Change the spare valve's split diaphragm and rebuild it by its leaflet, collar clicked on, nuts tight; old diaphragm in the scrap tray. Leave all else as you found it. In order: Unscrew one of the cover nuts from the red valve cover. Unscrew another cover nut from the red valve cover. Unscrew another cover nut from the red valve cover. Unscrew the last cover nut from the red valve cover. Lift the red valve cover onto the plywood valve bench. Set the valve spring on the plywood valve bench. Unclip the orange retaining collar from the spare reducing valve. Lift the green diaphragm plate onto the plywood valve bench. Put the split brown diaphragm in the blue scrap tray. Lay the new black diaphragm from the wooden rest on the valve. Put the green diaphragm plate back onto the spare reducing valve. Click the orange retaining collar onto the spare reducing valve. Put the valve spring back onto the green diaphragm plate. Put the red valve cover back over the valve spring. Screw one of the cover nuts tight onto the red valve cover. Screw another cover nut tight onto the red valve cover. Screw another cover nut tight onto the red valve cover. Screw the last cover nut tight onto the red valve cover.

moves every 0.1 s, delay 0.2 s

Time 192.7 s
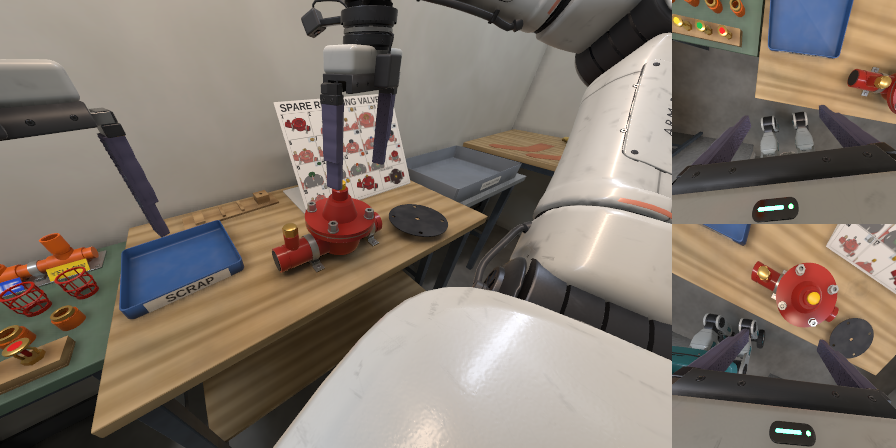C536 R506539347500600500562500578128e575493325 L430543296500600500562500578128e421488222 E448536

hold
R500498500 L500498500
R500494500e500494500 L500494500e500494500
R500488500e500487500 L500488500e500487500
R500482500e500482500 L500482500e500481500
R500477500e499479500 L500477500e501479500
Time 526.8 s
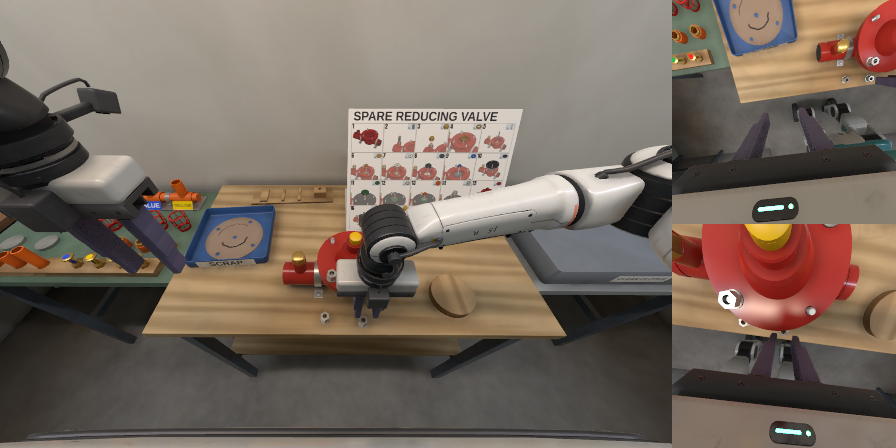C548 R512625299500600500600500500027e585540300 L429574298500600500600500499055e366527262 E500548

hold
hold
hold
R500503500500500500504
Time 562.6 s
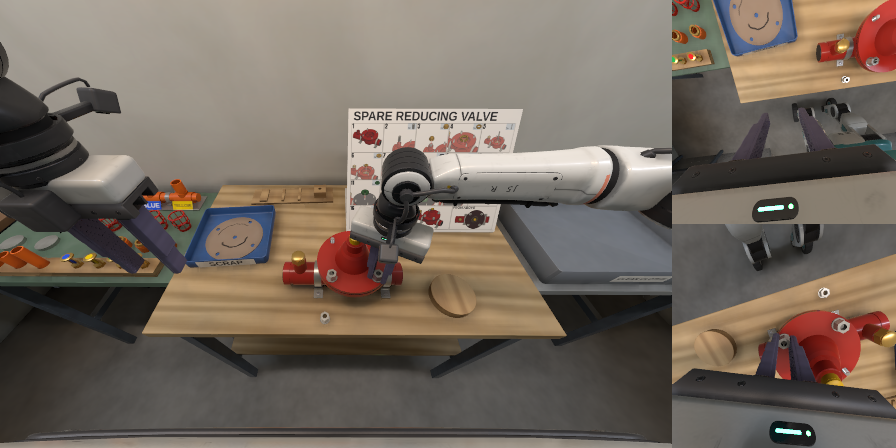C548 R519612315500600500409500542018e592535297 L429574298500600500600500499055e366527262 E500548

hold
R500500500500500500510
R500500500500500500509
hold
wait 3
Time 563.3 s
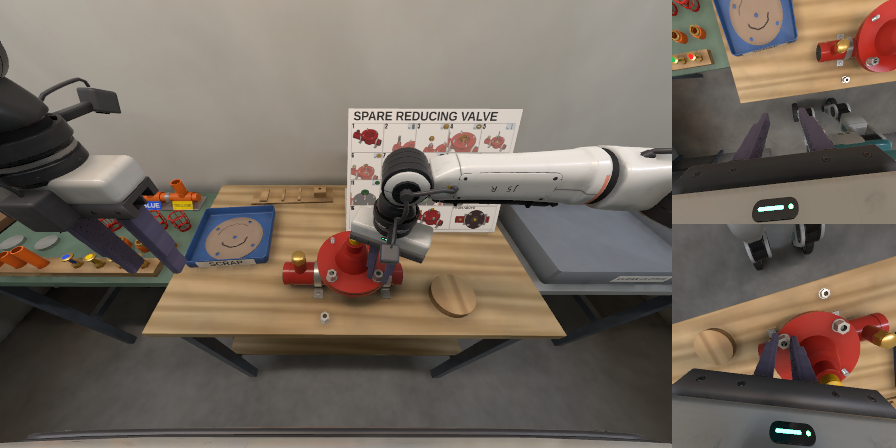C548 R519612315500600500409500542027e592535297 L429574298500600500600500499055e366527262 E500548

R500499500
R500495500
R500489500500499500500
R500481498500496500500
R500477495500491500500
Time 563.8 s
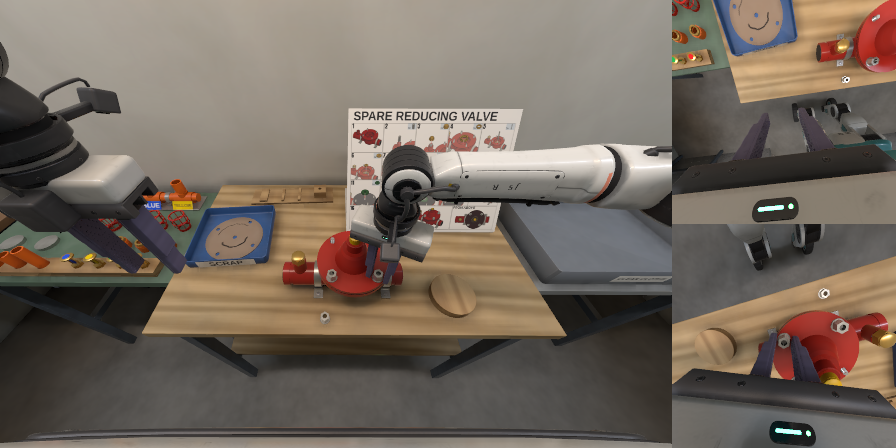C548 R519611315500600500409500541027e592534297 L429574298500600500600500499055e366527262 E500548

R498481489500477500500
R496488485500462500500
R492494484500452500500
R486498486500448500500
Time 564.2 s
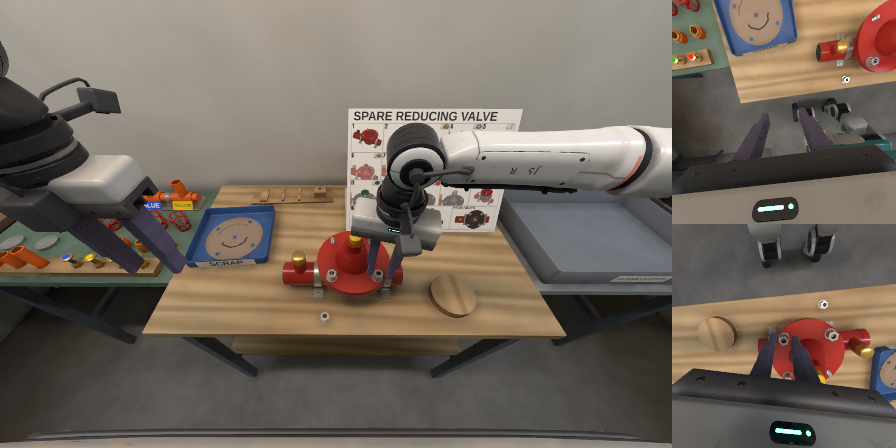C548 R519602311500600500401500517027e592531297 L429574298500600500600500499055e366527262 E500548

R481501488500447500500e482499508
R477502491500446500500
R475502493500445500500
R474502493500444500500
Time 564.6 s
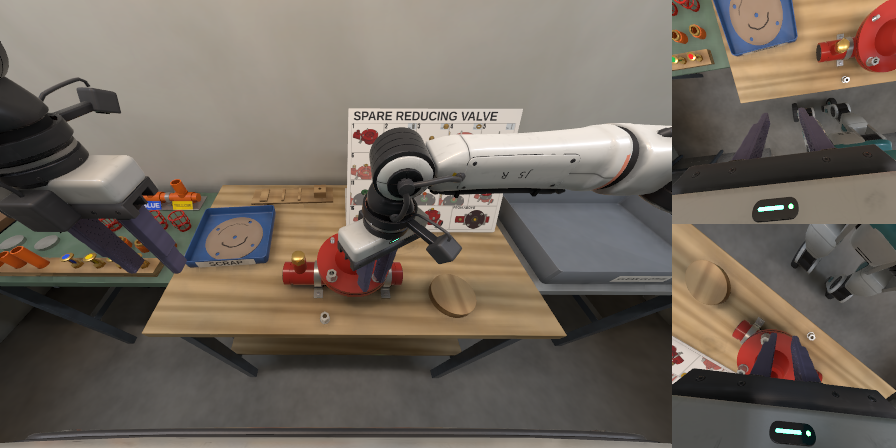C548 R513601306500600500412500452027e588530299 L429574298500600500600500499055e366527262 E500548

R473502493500443500500
R473502493500442500500
R475503493500442500500
R477504494500443500500
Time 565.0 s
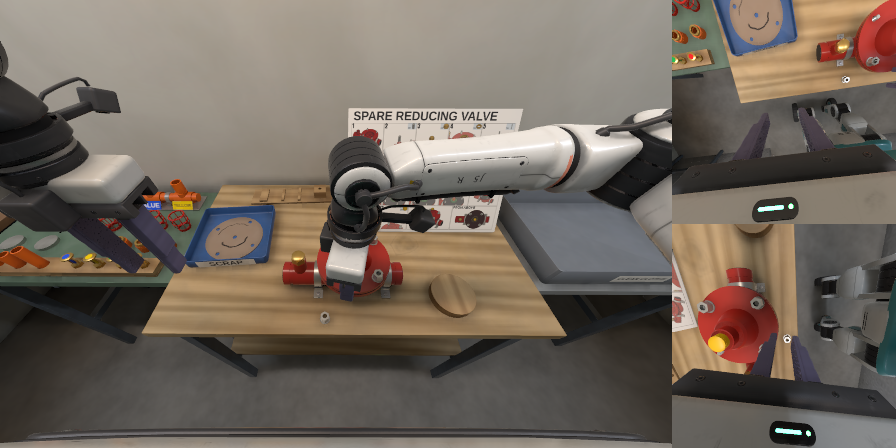C548 R502602303500600500478500403027e577531303 L429574298500600500600500499055e366527262 E500548

R481508495500445500500
R486512496500446501500e487505502
R491518498500445501500e492507501
R495522499500446500500
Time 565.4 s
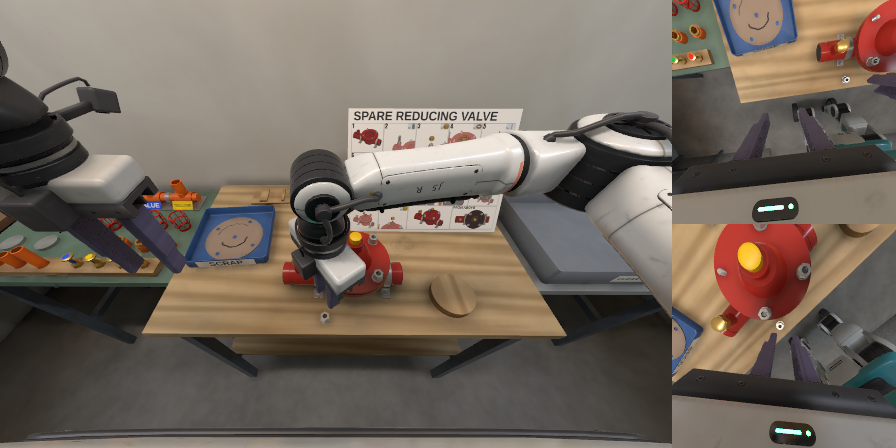C548 R492604300501600500559500419027e567533305 L429574298500600500600500499055e366527262 E500548

R498528500500455500500
R499531502500467500500
R500535504500481500500
R500535505500492500500
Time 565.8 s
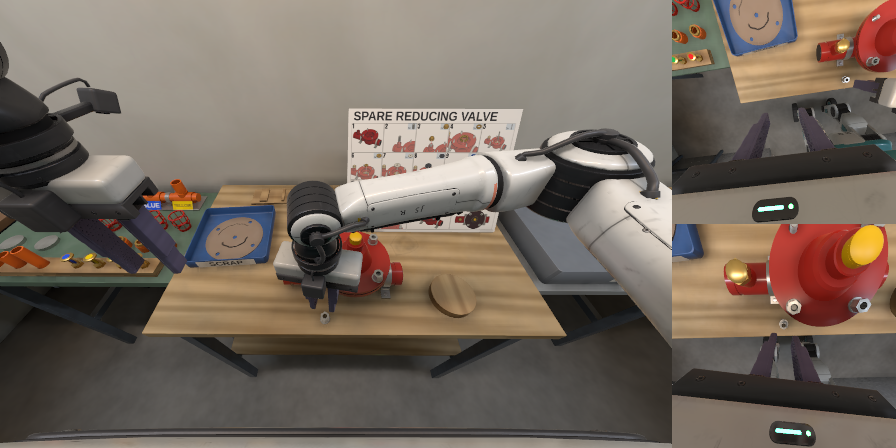C548 R490616300500600500599500488027e564538305 L429574298500600500600500499055e366527262 E500548

R500529504
R500519503
R500509502
hold
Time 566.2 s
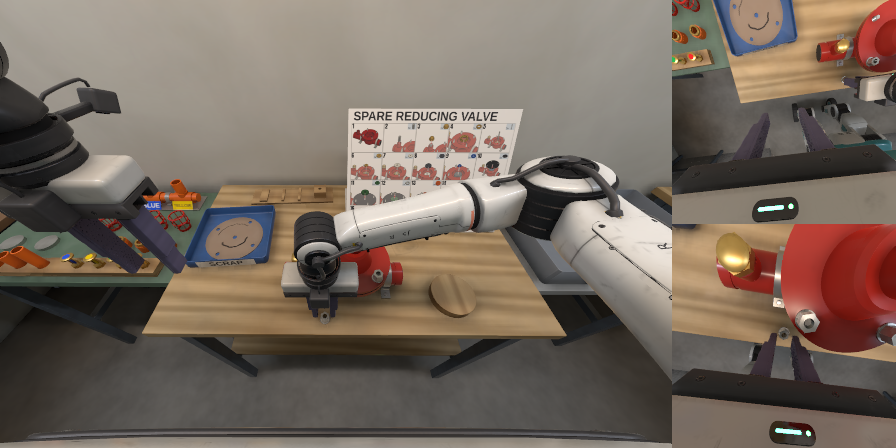C548 R489629301500600500600500500027e563545305 L429574298500600500600500499055e366527262 E500548

hold
hold
R500503500500500500504
R500507500
R500513499
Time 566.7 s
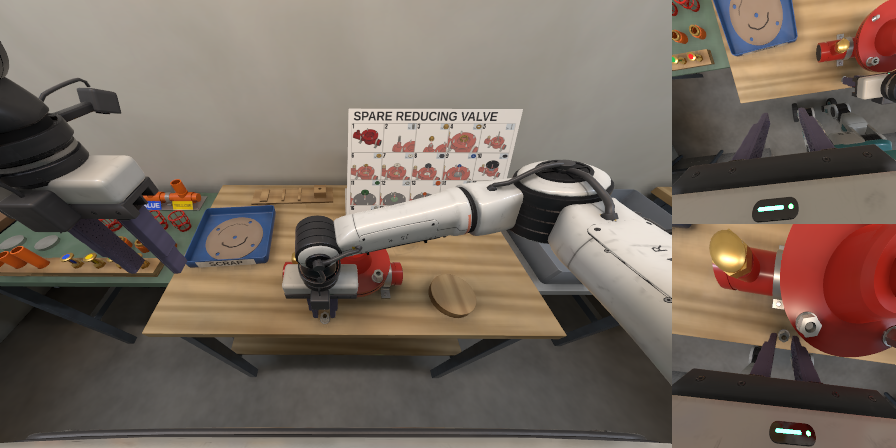C548 R489631302500600500600500500027e563546305 L429574298500600500600500499055e366527262 E500548

R500517499500499500500
R500515500
R500510500
R500505500
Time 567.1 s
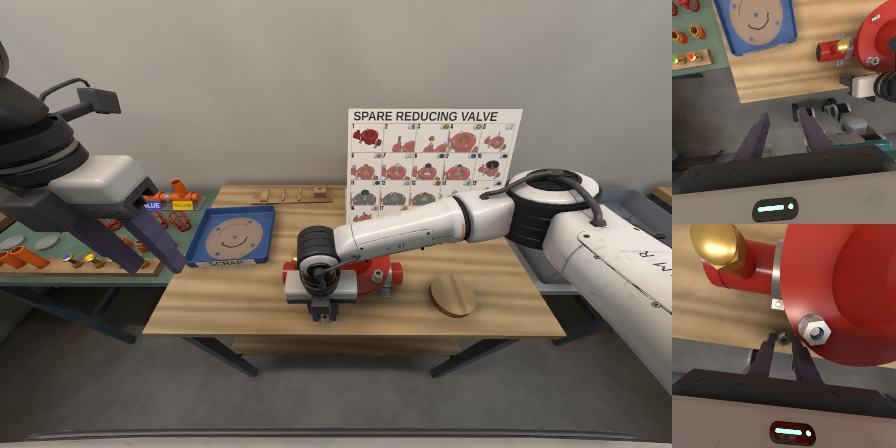C548 R490637302500600500600500501031e562549304 L429574298500600500600500499055e366527262 E500548

hold
hold
hold
R500500500500500500469
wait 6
